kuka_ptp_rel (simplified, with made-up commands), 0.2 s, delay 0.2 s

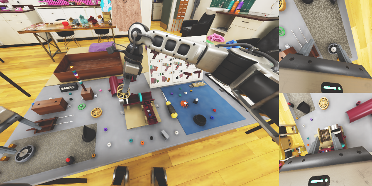R joints 86 9 -79 80 -79 86 -27, 423 76 169, -20 31 -93, 98 15 -16, 39. L joints 53 117 -74 126 -73 66 -107, 220 422 95, -2 -22 -98, -93 36 -7, 75. Torso joints 385. Base. Head 1 47. Camera 120 2 456, 68 2 -73, 2 -100 0

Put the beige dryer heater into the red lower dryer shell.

R: PTP_REL {A1 2.01, A2 -0.51, A3 -1.70, A4 -0.61, A5 -0.58, A6 1.01, A7 13.75}
R: GRIP(31.2)
L: PTP_REL {A1 -0.49, A2 1.30, A3 -0.90, A4 0.38, A5 -2.54, A6 -1.20, A7 -1.68}
